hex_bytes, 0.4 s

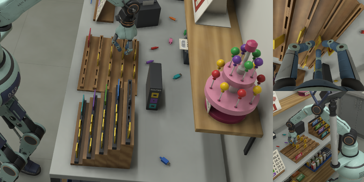R 79 1237 1397, 0 100 1, 100 0 -4, 23, tips 0 -19 146, 17 10 146, -16 10 146. Base. Camera 2132, 8 73 68, 99 -11 0

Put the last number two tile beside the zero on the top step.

7FE7FE89A800800800EB480084F8007CE7E08018427D0802800800800
